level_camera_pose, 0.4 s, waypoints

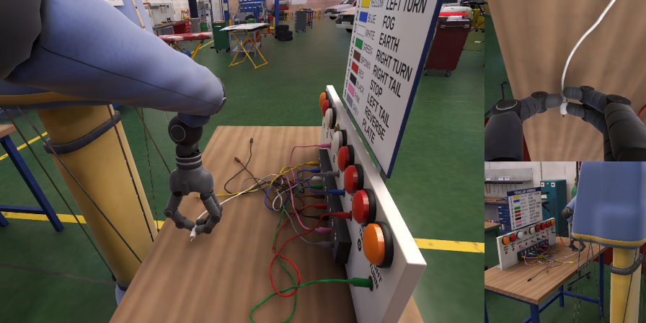R -150 494 475, -3 98 -21, 99 0 -13, 2, tips 0 -15 159, 15 5 159, -15 13 161. Base. Camera 538, -3 53 85, 100 6 0
R462623369497598479599500487002t500500500i500500500m500500500 B500500500

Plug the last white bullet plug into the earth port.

R486610387506597478596500526000t500505497i500498499m500495498
